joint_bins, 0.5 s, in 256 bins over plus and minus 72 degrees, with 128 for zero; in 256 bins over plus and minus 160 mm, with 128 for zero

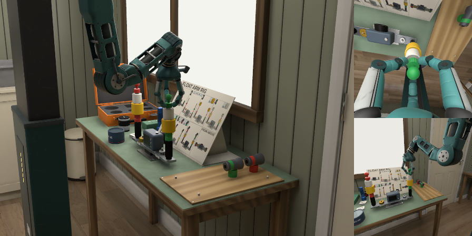R joints -10 2 118 34 -97 130, 387 114 250, 0 -1 -100, -32 -95 1, 26, tips 0 -22 151, 19 11 151, -17 10 152. Torso joints 836. Base. Camera -345 -1297 635, 46 85 -27, 88 -48 0

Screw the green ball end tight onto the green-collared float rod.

130 133 122 138 113 107 11 128 146 118 105 114 112 152 114 110 128 128 128 128
